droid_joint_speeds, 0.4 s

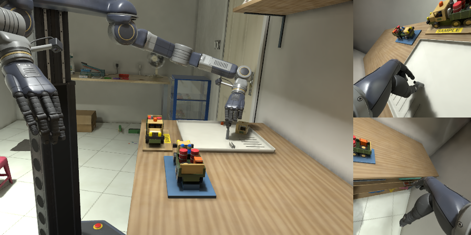R joints 80 40 -65 128 41 -98 16, 400 -287 203, 0 0 -100, 100 0 0, 96, tips 15 -12 123, 21 106 124, 4 106 125, -13 107 122, -28 104 102. L joints 65 74 -92 39 118 -85 -107, 475 468 72, 0 0 -100, -23 97 0, 7, tips 15 -31 125, 15 -62 125, 7 -44 74, -10 -40 66, -22 -39 60. Torso joints 631. Base. Camera 928 -538 387, -57 78 -27, 80 60 6

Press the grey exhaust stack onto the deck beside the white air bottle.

[0.00, 0.00, 0.00, 0.00, 0.00, 0.00, 0.00, 0.00, 0.000, 0.000, 0.000, 0.000, 0.000, 0.000, 0.000, 0.000, 0.000, 0.000, 0.000, 0.000, 0.000, 0.000, 0.000, -0.02, -0.04, 0.01, -0.06, -0.02, 0.01, -0.05, 0.93, 0.000, 0.000, 0.000, 0.000, 0.000, 0.000, 0.000, 0.000, 0.000, 0.000, 0.000, 0.000, 0.000, 0.000, 0.000, 0.000, 0.000, 0.000, 0.000]
